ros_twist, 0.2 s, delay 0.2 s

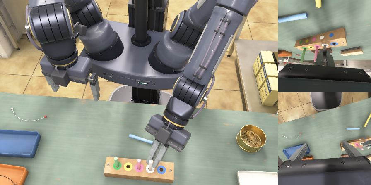R 442 -59 202, 0 0 -100, 0 100 0, 110. L 527 181 68, 66 -25 -71, 36 93 0, 9. Camera 783 215 728, -58 -16 -80, -26 97 -1

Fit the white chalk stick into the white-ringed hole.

right_twist: {linear: {x: 0.000, y: 0.000, z: 0.000}, angular: {x: 0.00, y: 0.00, z: 0.00}}
right_gripper: {position: 0.110}
left_twist: {linear: {x: 0.000, y: 0.000, z: 0.000}, angular: {x: 0.00, y: 0.00, z: 0.00}}
left_gripper: {position: 0.028}
